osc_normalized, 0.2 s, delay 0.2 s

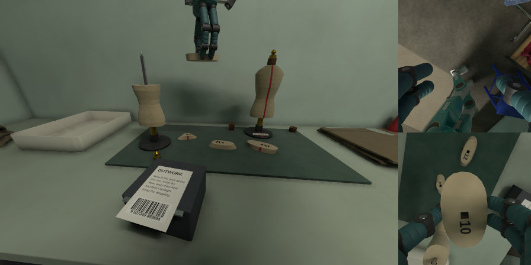R 421 -412 1106, 0 0 -100, -82 58 0, 48, tips 0 -33 145, 12 32 147, -12 32 147. L 245 500 1061, -1 0 -100, 91 -42 -1, 73, tips 0 46 145, 12 -44 147, -12 -44 147. Base. Head -52 24. Camera 165 -73 1054, 57 -72 -40, -78 -62 0

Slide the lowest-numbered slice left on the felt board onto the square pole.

[0.270, 0.151, 0.108, 0.007, 0.001, -0.191, 0.47, 0.000, 0.000, 0.000, 0.000, 0.000, 0.000, 0.000, 0.000, 0.000, 0.000, 0.000, 0.000, 0.000, 0.000, 0.000, -0.15, 0.000, 0.000, 0.000, 0.000, 0.000, 0.000, 0.000, 0.000, 0.000, 0.000, 0.000, 0.000, 0.000, 0.000]
